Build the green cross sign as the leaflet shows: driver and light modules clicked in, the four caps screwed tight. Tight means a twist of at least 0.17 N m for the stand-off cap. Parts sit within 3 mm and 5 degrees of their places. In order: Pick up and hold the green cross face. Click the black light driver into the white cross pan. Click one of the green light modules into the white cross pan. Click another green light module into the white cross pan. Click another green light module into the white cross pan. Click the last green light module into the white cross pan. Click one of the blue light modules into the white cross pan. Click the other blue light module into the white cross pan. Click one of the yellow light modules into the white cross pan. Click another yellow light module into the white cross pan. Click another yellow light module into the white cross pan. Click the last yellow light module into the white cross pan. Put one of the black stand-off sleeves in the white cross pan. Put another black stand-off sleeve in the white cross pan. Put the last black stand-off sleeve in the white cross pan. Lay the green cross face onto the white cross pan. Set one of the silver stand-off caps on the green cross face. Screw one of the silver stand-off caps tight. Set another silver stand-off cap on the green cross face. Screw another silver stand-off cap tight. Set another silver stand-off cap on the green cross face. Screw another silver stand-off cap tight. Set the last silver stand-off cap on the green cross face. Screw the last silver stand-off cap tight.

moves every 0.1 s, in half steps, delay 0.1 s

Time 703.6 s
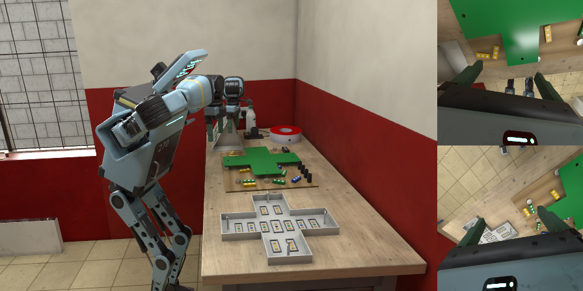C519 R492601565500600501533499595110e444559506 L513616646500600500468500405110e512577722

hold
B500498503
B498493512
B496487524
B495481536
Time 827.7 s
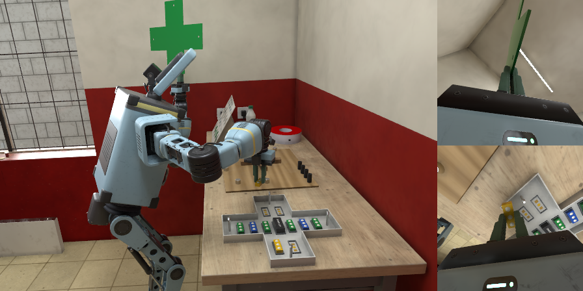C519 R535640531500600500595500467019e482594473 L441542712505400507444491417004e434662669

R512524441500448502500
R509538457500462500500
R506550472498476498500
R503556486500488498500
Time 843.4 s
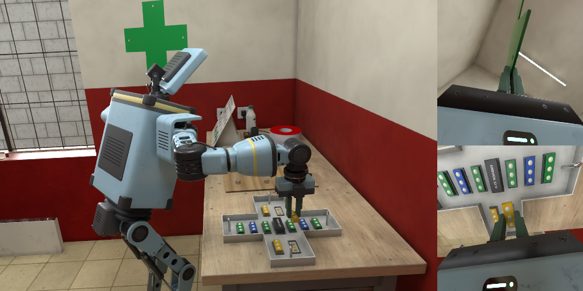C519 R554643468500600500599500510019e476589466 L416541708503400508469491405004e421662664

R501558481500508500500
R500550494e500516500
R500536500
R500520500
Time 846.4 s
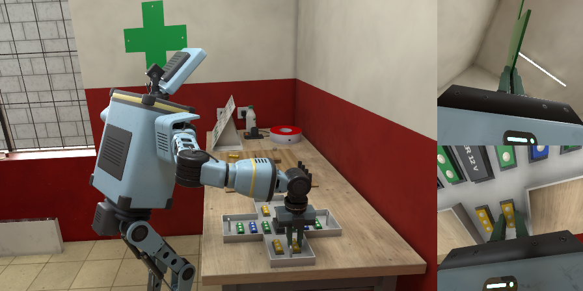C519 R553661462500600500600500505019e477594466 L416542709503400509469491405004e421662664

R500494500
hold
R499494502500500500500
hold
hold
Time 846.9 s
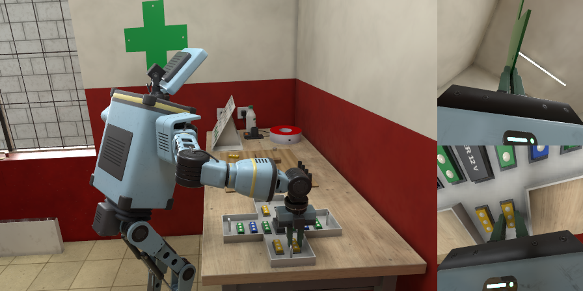C519 R553661462500600500600500505019e477593466 L416541708503400508469491405004e421662664

R500494500500500500510
R500494500500500500509
hold
R498500499
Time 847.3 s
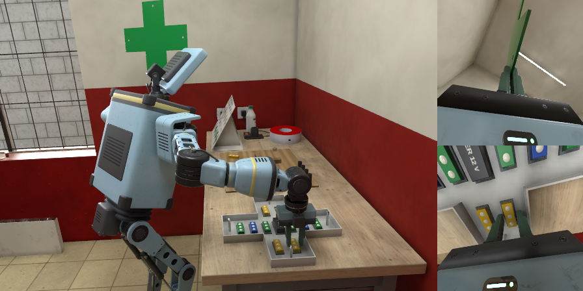C519 R553661462500600500600500505028e477593466 L416542708503400508469491405004e421662664

hold
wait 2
R500484500
R500462500
R500442506e494488500
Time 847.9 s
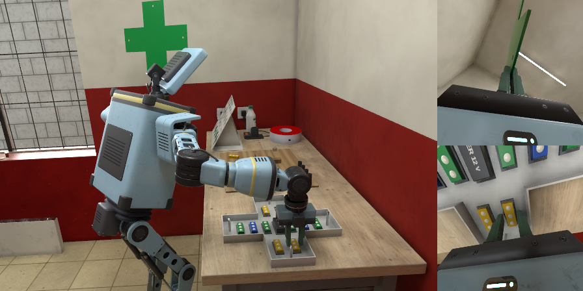C519 R553658462500600500600500505028e476591466 L416542708503400509469491405004e421662664

R501432515500498500500e496486501
R502436535500494500500e502486501
R505450557499490502500e506488502
R507472581499486502500e512494502
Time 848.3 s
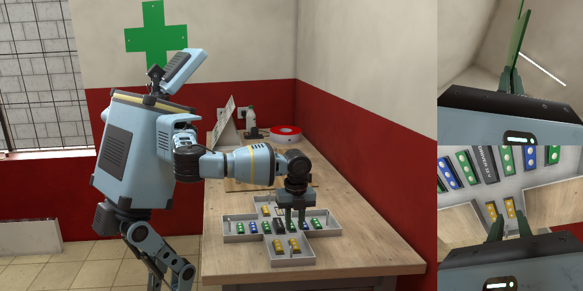C519 R553644468500600500600500508028e476589466 L416541708503400508469491405004e421662664

R504490599500484500500e516496504
R501496609500482500500e522500504
R494500611500482500500e526504505
R490500609502482501500
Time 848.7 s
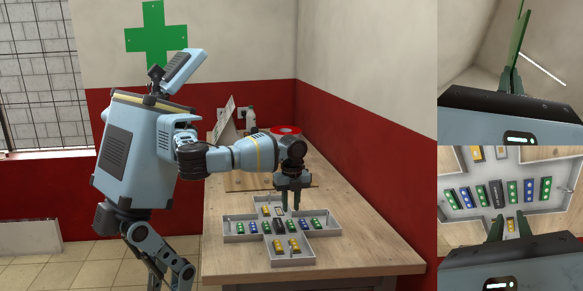C519 R554642490500600499598500520028e481588467 L416541708503400508469491405004e421662664

R486502610502482501503
R481500610500482500500
R479500610500482500503e541508511
R480502608502482501500e551512517
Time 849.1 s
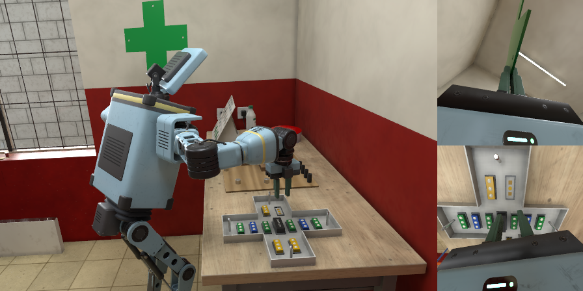C519 R550642514500600499594500533034e489589469 L416542708503400509469491405004e421662664

R484502609502482501500e560510522
R492500610502482501500
R498500612500482500500
R498500612500482500500
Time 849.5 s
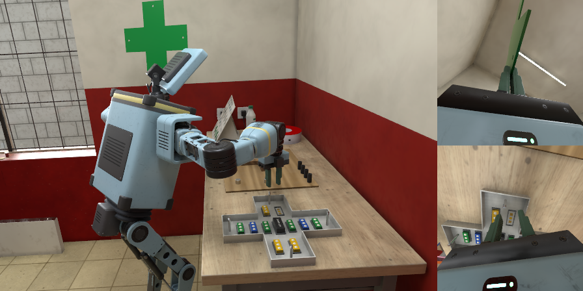C519 R547642538500600500589500546034e505591476 L416542708503400509469491405004e421662664

R498500612500482500500
R494500611502482501500
R486500610502482501500
R478502607500482500500
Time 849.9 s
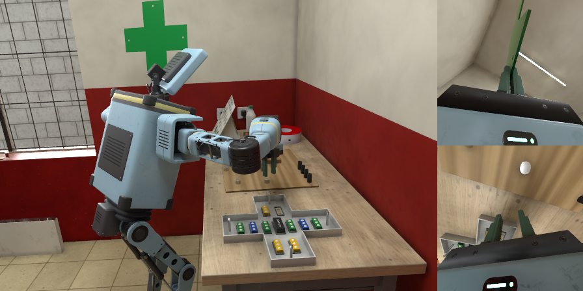C519 R545642562500600500582501558034e523594491 L416542708503400509469491405004e421662664

R471500609501482498500e569512585
R464500606503482499500
R459498602502482501500
R459502602500482500500
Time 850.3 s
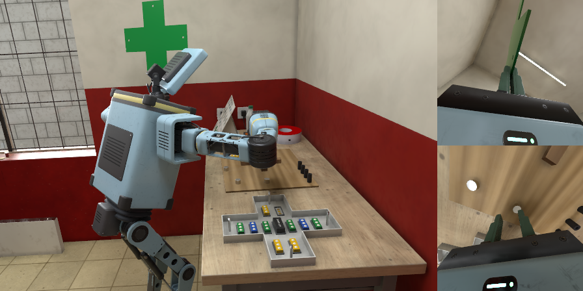C519 R538642585500600500573500568034e537597511 L416542708503400509469491405004e421662664

R462500605500482500500
R466500607502482501500
R472500607502482501500e524500615
R477500609500482500500
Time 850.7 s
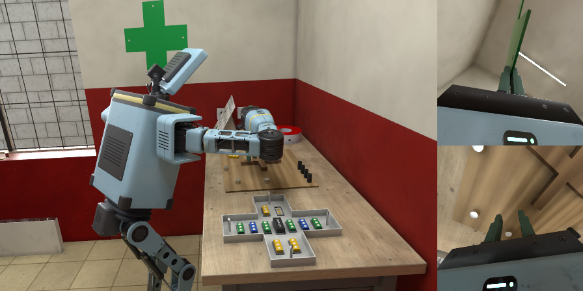C519 R530642608500600500563500578034e545599536 L416542708503400509469491405004e421662664

R479500610500482500500
R476500608502482501500
R470500606502480501500
R464500606502480501500
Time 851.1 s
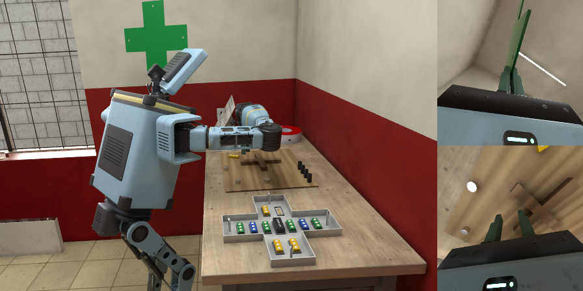C519 R524642632500600499552501586034e544599561 L416542708503400509469491405004e421662664

R461502603501482498500
R461506595501484498500
R461514584502486501500
R470528564502488501500
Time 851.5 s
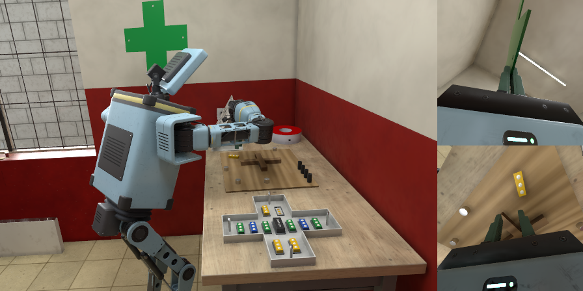C519 R516643653500600499540501592034e538599582 L416542708503400509469491405004e421662664

R479538541500492500500
R489538519
R497532508
R502518501
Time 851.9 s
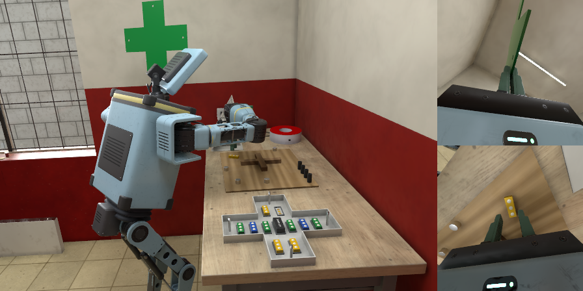C519 R512650661500600499536501593034e535603588 L416542708503400509469491405004e421662664

R501506498
hold
hold
R500500500
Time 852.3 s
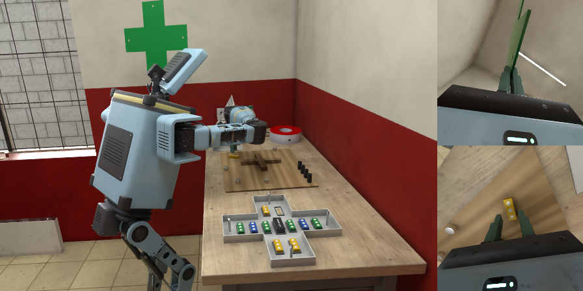C519 R512652661500600499536501593034e535603588 L416542708503400509469491405004e421662664

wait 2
R500506500
R500514500502498501500
R500526500
R501532498
R501530498
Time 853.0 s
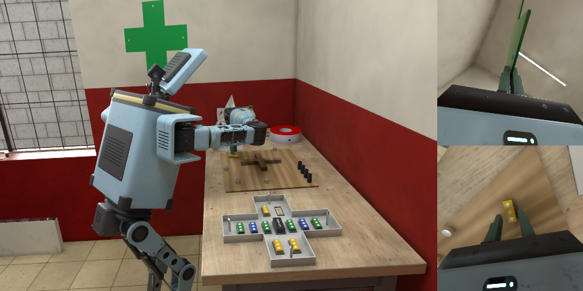C519 R512656661500600500535500594034e535606587 L416542708503400508469491405004e421662664

R500524500
R500512500
hold
hold
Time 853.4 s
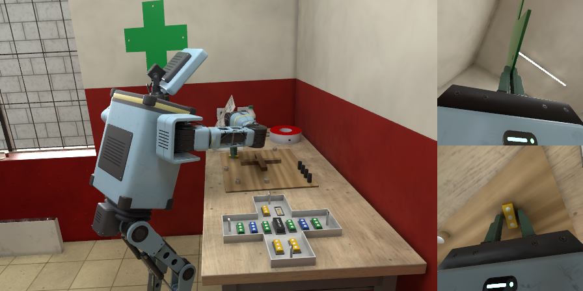C519 R512660661500600500535500594034e535607587 L416542708503400509469491405004e421662664

R500500500500500500466
hold
hold
hold
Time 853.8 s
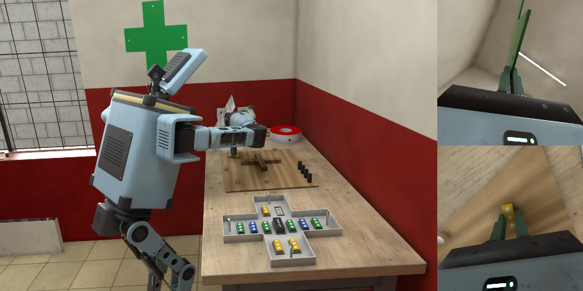C519 R512660661500600500535500594019e535607587 L416542708503400509469491405004e421662664

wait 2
R501484498
R501464498
R503442497
R505432493
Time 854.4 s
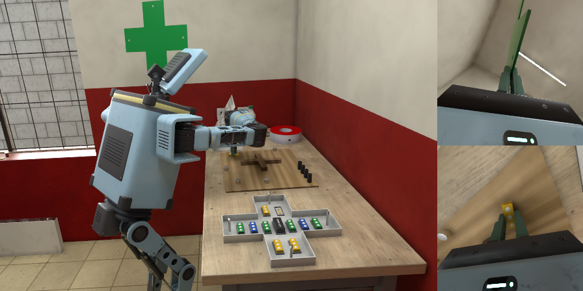C519 R512655661500600500535500594019e535604587 L416542708503400509469491405004e421662664

R512432479500506500500
R521442461498510499500
R533462440500516500500e526476439
R541480421500520500500
